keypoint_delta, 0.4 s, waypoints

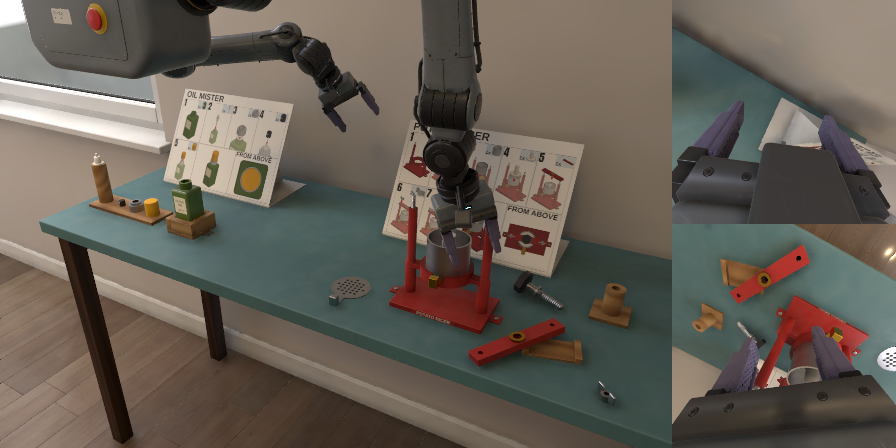R 232 500 878, 29 95 12, -95 30 -4, 65. L 51 434 1485, 54 81 24, 84 -50 -22, 94. Base. Camera 1549, -1 45 89, 100 2 0

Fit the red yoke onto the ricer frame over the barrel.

R507522470496493538519501467 L500500500 B500500500
